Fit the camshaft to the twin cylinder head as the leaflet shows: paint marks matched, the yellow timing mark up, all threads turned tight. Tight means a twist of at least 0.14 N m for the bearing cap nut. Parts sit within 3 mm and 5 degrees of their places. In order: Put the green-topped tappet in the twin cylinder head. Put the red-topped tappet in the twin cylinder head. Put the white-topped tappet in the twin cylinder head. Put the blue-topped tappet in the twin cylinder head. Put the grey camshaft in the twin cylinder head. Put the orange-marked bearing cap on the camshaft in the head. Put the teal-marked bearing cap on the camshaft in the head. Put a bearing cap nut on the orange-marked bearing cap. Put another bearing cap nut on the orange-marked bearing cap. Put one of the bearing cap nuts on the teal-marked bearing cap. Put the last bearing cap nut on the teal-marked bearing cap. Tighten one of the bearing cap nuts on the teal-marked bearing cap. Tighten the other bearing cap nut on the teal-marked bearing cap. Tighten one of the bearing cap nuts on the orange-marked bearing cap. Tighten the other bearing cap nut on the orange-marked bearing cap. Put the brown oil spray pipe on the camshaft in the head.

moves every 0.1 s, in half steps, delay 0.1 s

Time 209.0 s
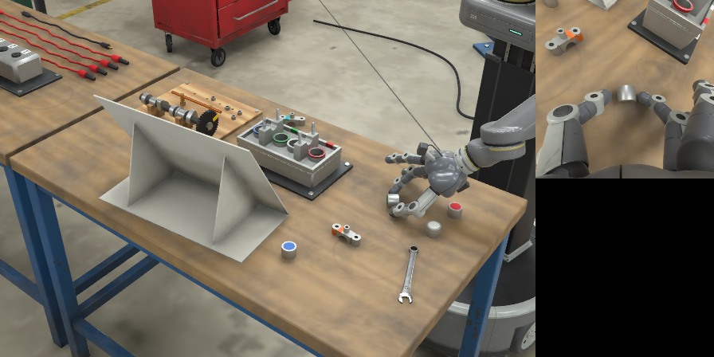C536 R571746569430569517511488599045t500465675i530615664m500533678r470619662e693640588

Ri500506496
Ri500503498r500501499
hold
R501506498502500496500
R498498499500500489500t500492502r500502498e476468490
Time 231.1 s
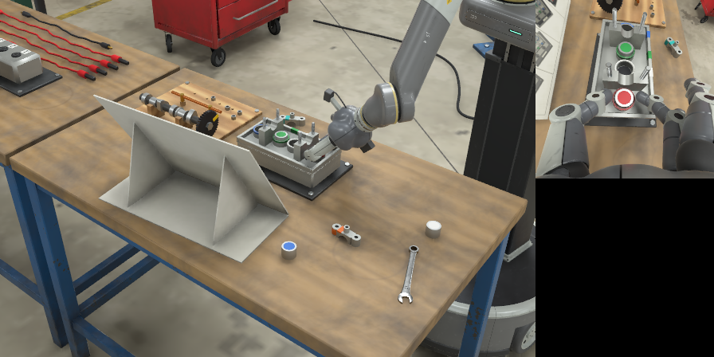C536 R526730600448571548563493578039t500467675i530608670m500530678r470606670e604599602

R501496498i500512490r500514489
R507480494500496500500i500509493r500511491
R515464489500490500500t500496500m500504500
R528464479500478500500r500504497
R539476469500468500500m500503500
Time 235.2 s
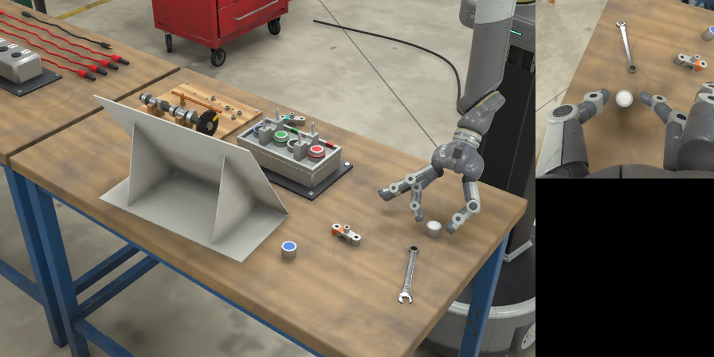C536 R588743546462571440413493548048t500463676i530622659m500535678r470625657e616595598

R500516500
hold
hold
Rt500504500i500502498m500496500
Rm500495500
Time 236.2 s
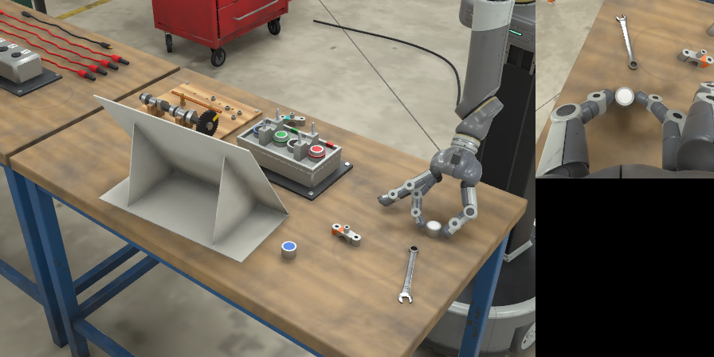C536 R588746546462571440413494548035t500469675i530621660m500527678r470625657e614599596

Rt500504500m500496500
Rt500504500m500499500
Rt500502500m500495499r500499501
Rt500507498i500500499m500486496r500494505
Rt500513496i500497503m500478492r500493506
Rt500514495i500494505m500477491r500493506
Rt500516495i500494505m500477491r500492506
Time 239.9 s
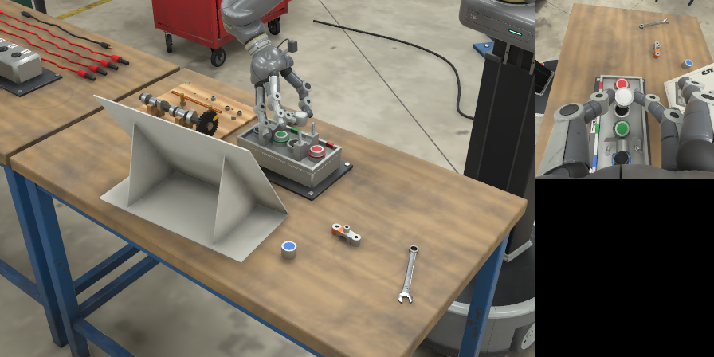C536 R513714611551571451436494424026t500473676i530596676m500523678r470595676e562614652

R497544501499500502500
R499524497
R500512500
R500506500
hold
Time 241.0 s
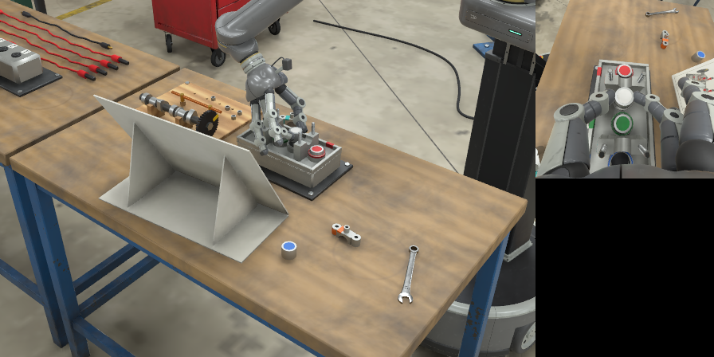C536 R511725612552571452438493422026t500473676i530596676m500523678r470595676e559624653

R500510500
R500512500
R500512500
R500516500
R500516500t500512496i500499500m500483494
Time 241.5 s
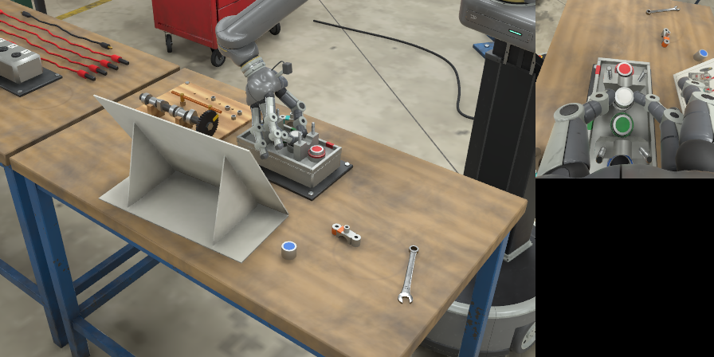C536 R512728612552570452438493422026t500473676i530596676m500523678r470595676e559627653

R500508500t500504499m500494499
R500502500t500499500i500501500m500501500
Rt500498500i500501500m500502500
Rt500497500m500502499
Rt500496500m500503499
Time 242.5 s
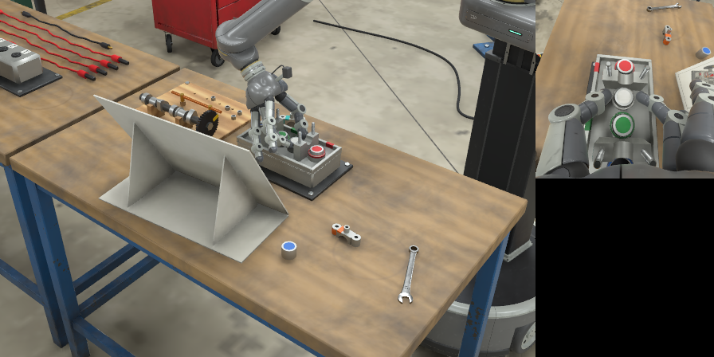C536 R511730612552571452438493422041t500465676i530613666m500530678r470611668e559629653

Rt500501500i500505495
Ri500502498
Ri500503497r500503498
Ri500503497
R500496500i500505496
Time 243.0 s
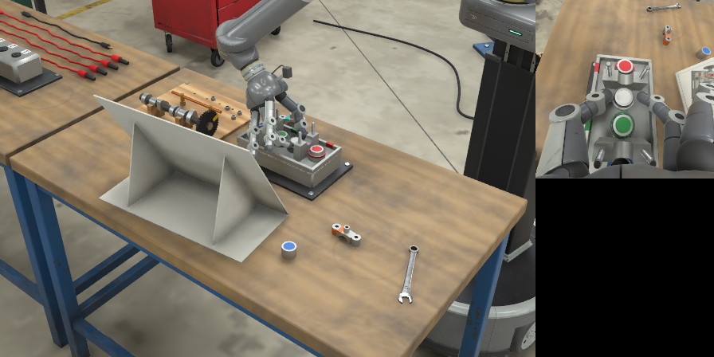C536 R511730612552571452438493422041t500467676i530620661m500531678r470624657e559628653

R500484500
R500468500t500497500i500505496m500503500r500502498
R501446498i500504496
R503428497501500503500t500497500i500502498m500503500
R509410493503498508500
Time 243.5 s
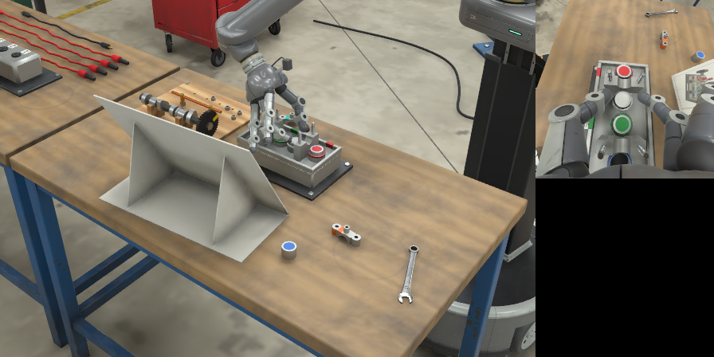C536 R512723612552571452437493422045t500465676i530624658m500533678r470623659e560623653

R517402485505498513500
R530414475509496521500
R540438467512496529500e578380448
R546462463514496534500e587392447
R545478465513494536500e589410448
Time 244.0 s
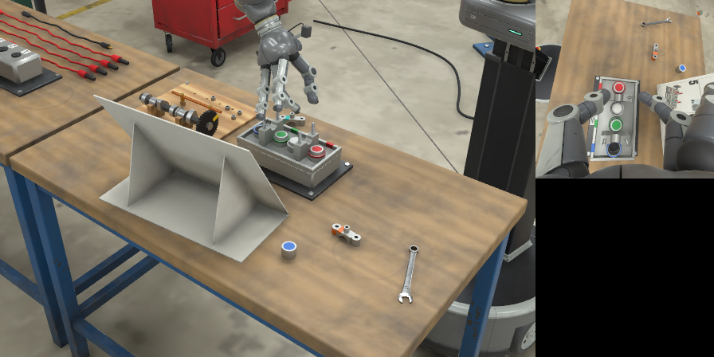C536 R517700606539581457440487421048t500463676i530625657m500534678r470623659e574592643

R542490466511496535500e589426452
R542498466510496534500
R545506465509496536500
R545510465511496537500
R543514464511496537500
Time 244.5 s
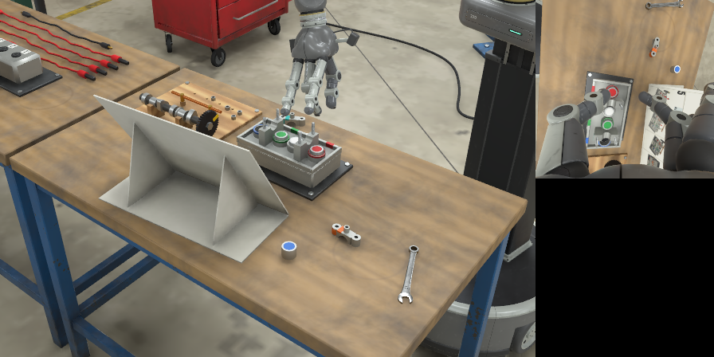C536 R528698598514593466448477417048t500463676i530625657m500535678r470623659e598572632

R540516460509494536500
R539518458507494535500
R536522454507494535500
R531524450506492537500
R529526447506492537500
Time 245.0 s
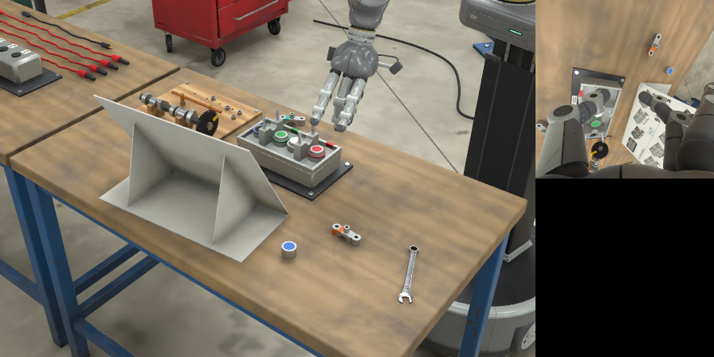C536 R540703586479594473464467413048t500463676i530625657m500535678r470623659e616565625

R520528446506492533500
R514528445507490529500e463514506
R502530434507486529500e462530487
R490536416506482528500e475548457
R475542409508482523500e491562433
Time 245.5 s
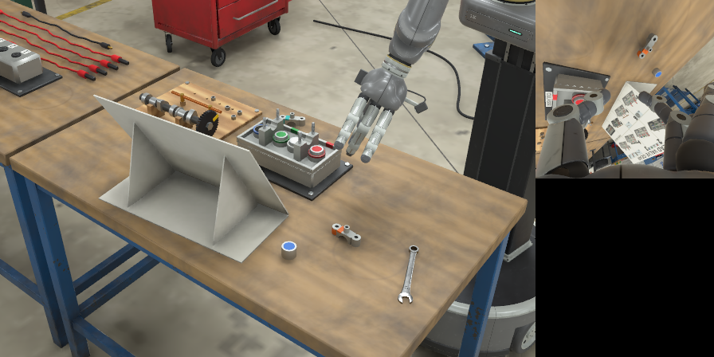C536 R544711571454585476484465408048t500463676i530625657m500535678r470623659e614568622

R460544410511482515500e507572421
R454536427510484508500e523570423
R460526451507488503500e539562432
R468518463506490500500e554564432
R469514461504492500500e561572432
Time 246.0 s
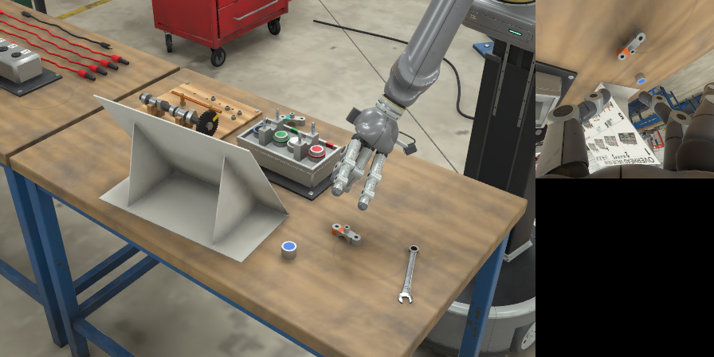C536 R534721551447581476503473404048t500463676i530625657m500535678r470623659e619586602

R464514457504492500500e545576443
R449518451510488498500e515592452
R436522445516486494500e485604463
R435526449516488492500
R440522456514490493500
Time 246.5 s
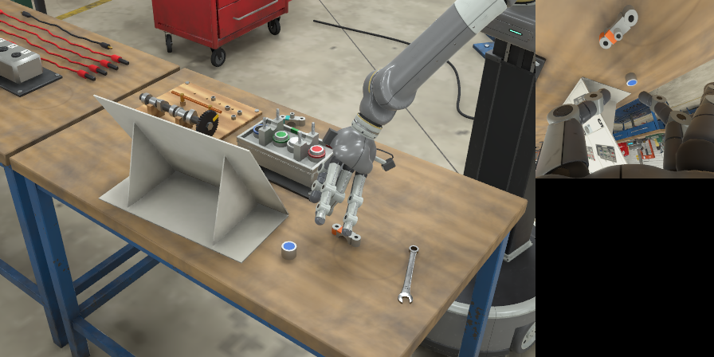C536 R521726538453585479512482402048t500463676i530625657m500535678r470623659e628610586

R444518462511490494500
R458522472509492495500
R473528482506496496500
R485518489
R493506495500498500500
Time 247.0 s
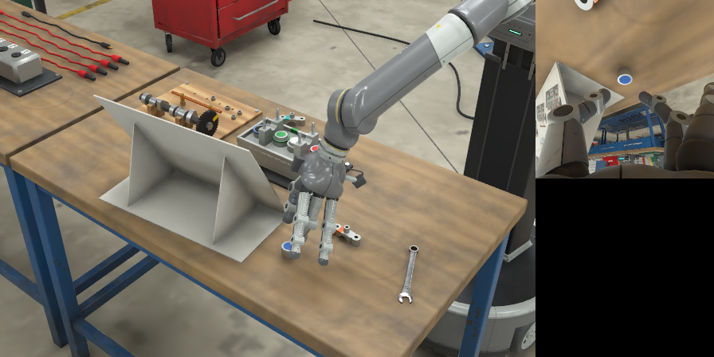C536 R509733529459590486519494402048t500463676i530625657m500535678r470623659e614632587

hold
R500502500
R500502500
hold
hold
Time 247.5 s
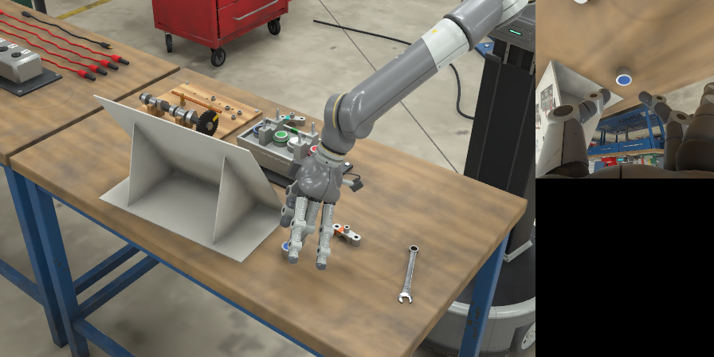C536 R508734529460590486519494402048t500463676i530625657m500535678r470623659e612634588

R500522500498500499500
R498546499
R497554501
R500542500
R502522501
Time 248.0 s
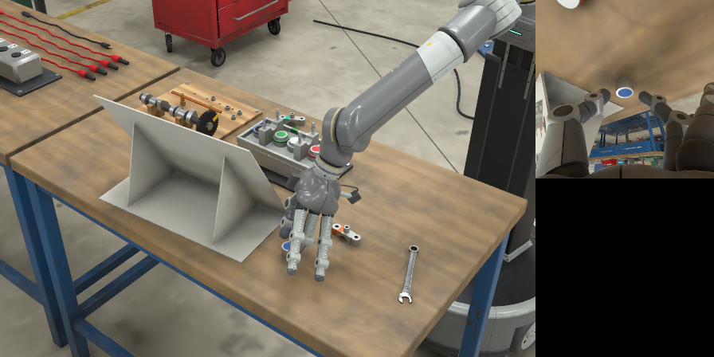C536 R507744529460591486519493402048t500463676i530625657m500535678r470623659e610639588

hold
hold
R500500500t500504500m500496500r500502498
Rt500505500m500495500
Rt500505500
Rt500505500m500495500
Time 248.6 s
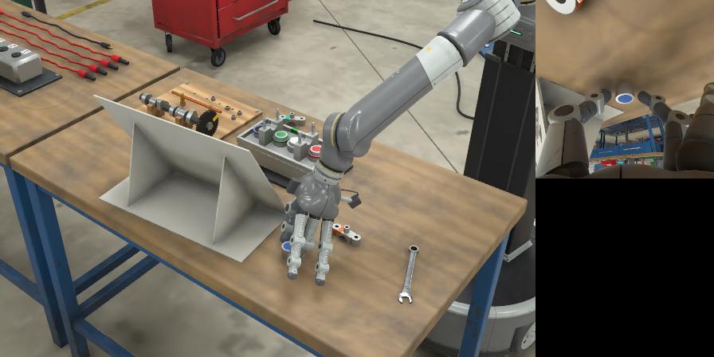C536 R508745529460590485519493402043t500466676i530625657m500532678r470622659e610642589

Rt500505500m500495500
Rt500505500
Rt500505500m500495500
Rt500505500m500495500
Rt500502499i500499501m500495499r500502498
Rt500508497i500494505m500487495r500499501
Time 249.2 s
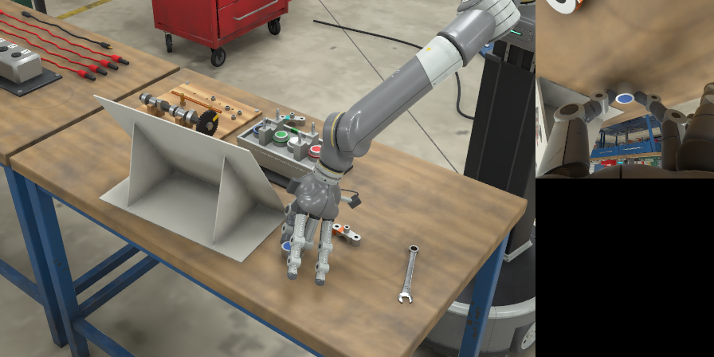C536 R508745529460590485519493402030t500473676i530625657m500526678r470622659e610642589

Rt500513495i500493506m500478491r500495504
Rt500515495i500493506m500478491r500492506
Rt500515495i500492506m500478492r500491507
Ri500492506r500492506
Ri500492506r500492505
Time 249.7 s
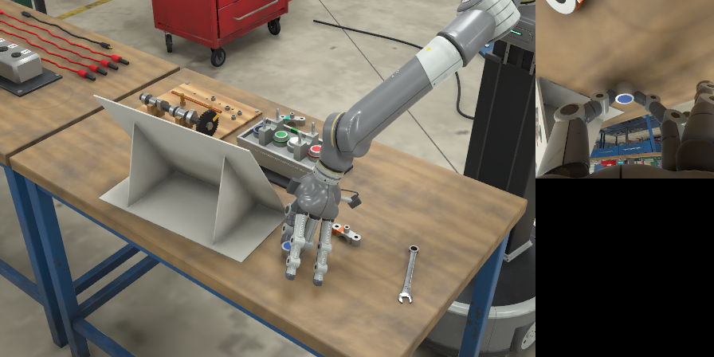C536 R508746529460590485519493402027t500474675i530617664m500524677r470614666e610642589

Ri500492505r500495503
Ri500492505r500496502
R500496500r500494503
R501476503i500494503r500494503
R505454509497500501500r500494503
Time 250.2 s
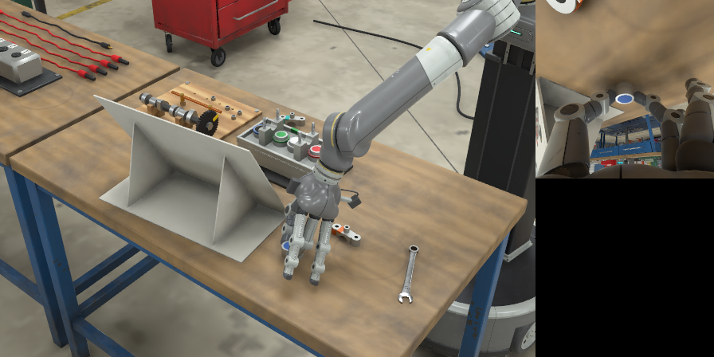C536 R508745529460590485519493402027t500474675i530605672m500524677r470605672e610642589

R518450520493504506500i500495502r500494503
R531458535491506507500i500495502r500495502
R537464541490506509500i500495502r500495502e550410495
R537470546489508511500
R538480550490510509500
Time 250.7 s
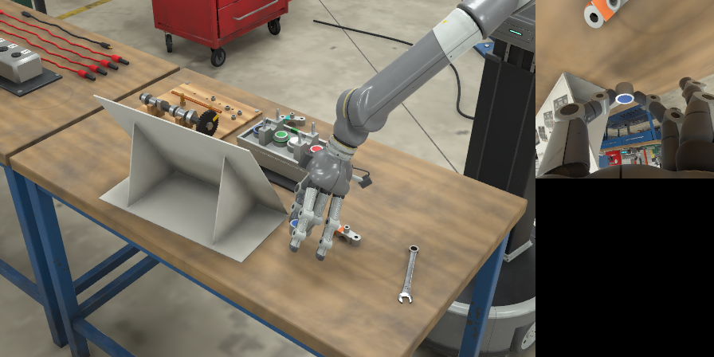C536 R513734535454587480517486402027t500474675i530597675m500524677r470596676e620622586

R538484550488510508500
R532490548490508509500
R524490542495506507500
R519490534498506506500e433442563
R521490528496506505500e447456556
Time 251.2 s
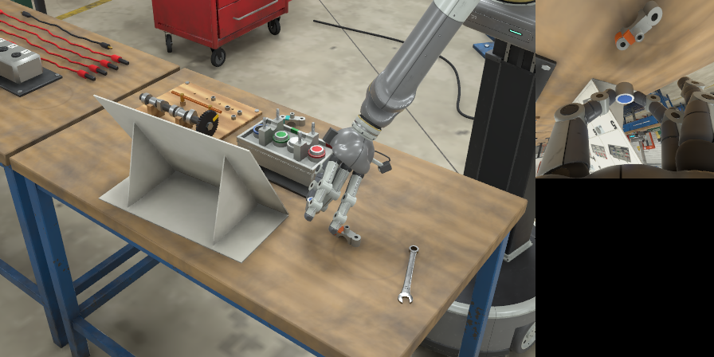C536 R522729548445580476510478403027t500474675i530595676m500524677r470595676e614597597

R522490526493504506500
R517488527493504506500
R523488538493506506500e477474536
R535478562491512511500
R541470584488518514500
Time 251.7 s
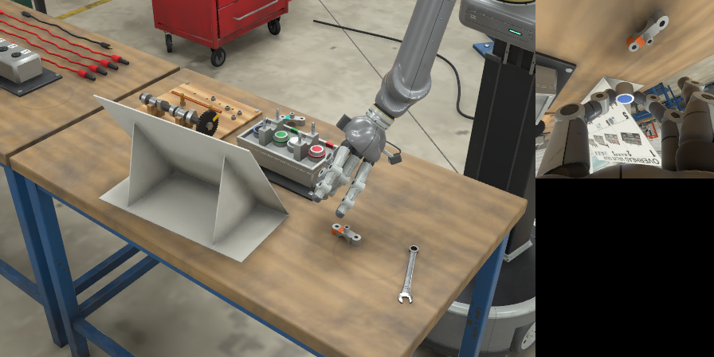C536 R528726556439575475506473404027t500474675i530595676m500524677r470595676e603588610

R537464593488520514500
R527464596493522512500
R514464597496524509500
R498462599500524504500
R477462597503526499500e516462535
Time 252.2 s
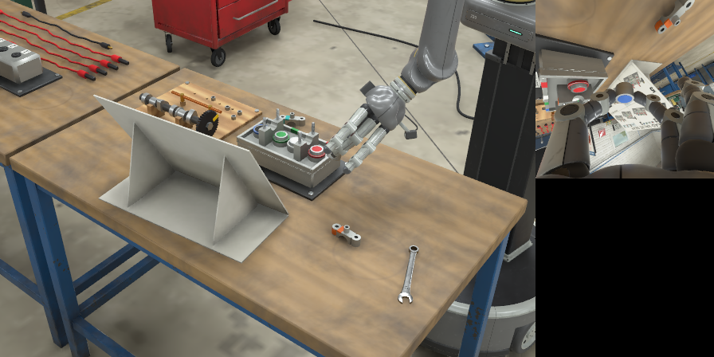C536 R536716582426565481492464407027t500474675i530595676m500524677r470595676e604576620

R460462592505526493500e514462540
R442462582506526485500e508464544
R433466572508524482500
R435472553506520481500
R441478538505516483500e483492532
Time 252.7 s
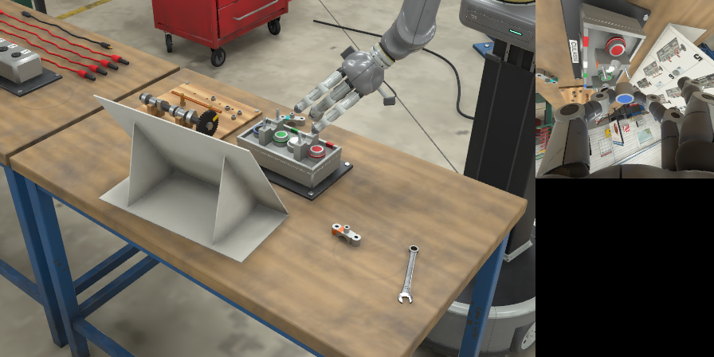C536 R525705606430572501468470410027t500474675i530595676m500524677r470595676e606566631

R443482533505514483500e467498543
R441488538503514482500e457506545
R439492538503514482500e454512544
R439496538504514480500
R430512543503516477500
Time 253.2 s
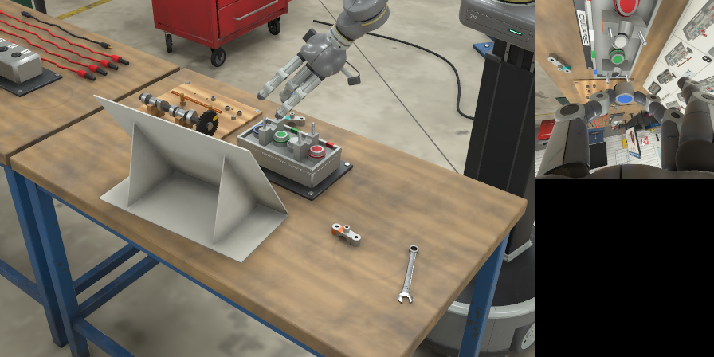C536 R508702617444582513451480415027t500474675i530595676m500524677r470595676e597567642

R426534547503518477500
R441562538501512481500
R465578522500506489500
R485570509
R497552501500500500500
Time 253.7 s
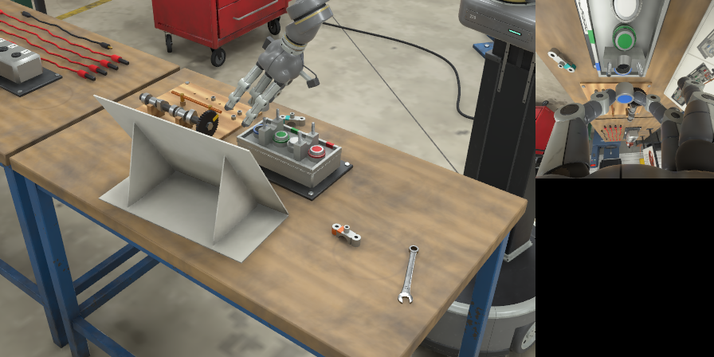C536 R493714627463590521438493422027t500474675i530595676m500524677r470595676e579582649

R503536499
R503524499
R501512498
R500504500
hold
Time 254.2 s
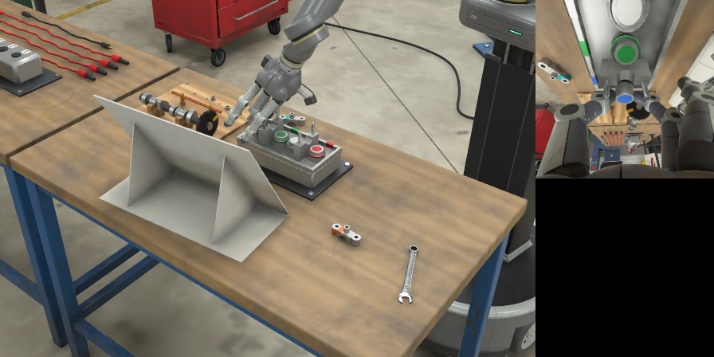C536 R492724627463590521438493422027t500474675i530595676m500524677r470595676e575588646

hold
R500500500
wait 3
R503502499
R503506499
R503510499
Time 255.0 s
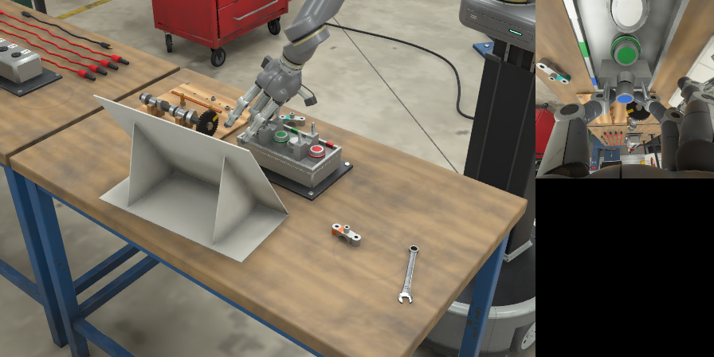C536 R492725627463590521438493422027t500474675i530595676m500524677r470595676e575588646

R500512500
R500510500
R500510500
R500512500
R501514498t500511496m500483494
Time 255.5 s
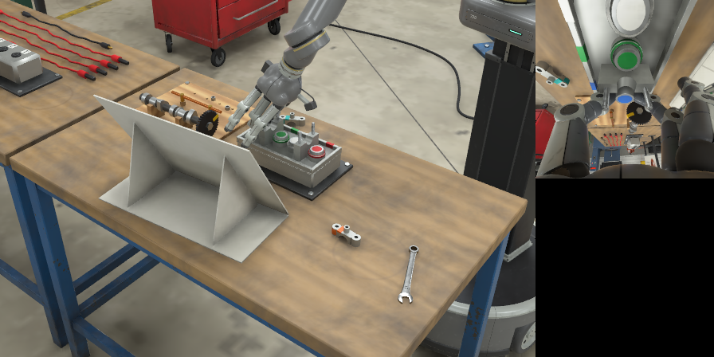C536 R492728627463590521438493422027t500474675i530595676m500524677r470595676e574590645

R503512497t500504499m500494499
Rt500499500m500501500
Rt500498500m500502500
Rt500496500m500503499
Rt500495500m500503499
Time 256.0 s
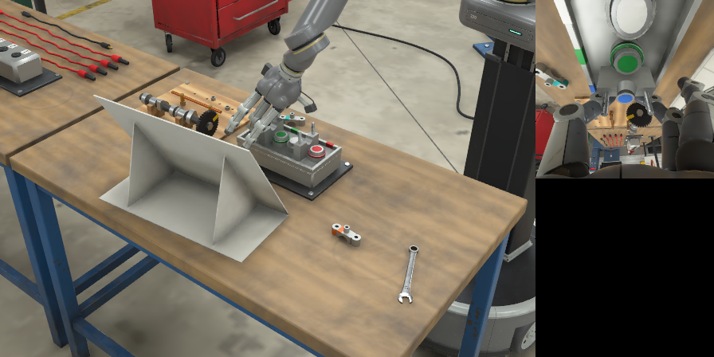C536 R492729627463590521438493422031t500472675i530595676m500527678r470595676e574592645

hold
Rt500496500m500502500
hold
hold
R500500500
hold
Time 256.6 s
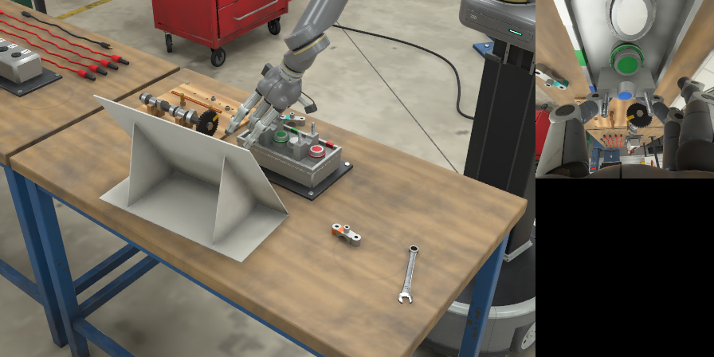C536 R493729627463590521438493422039t500467676i530595676m500529677r470595676e574592645

hold
R500470500496510494500t500501500
R500440500491518490500
R499422502488522488500i500505497r500506497
R499418502485526485500i500516491m500501501r500516491
R498424499483528484500i500517491r500517491
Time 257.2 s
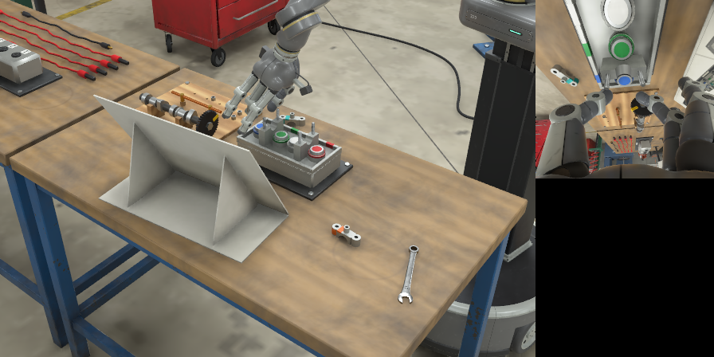C536 R493716627472594519427492432039t500467676i530597675m500529677r470597675e575586651

R497436501482528486500t500499500i500521487r500516490
R497448501482528486500i500515489r500514490
R499460502481528488500i500510492r500512491
R498476504480528490500
R498492504482526490500i500505496r500504496
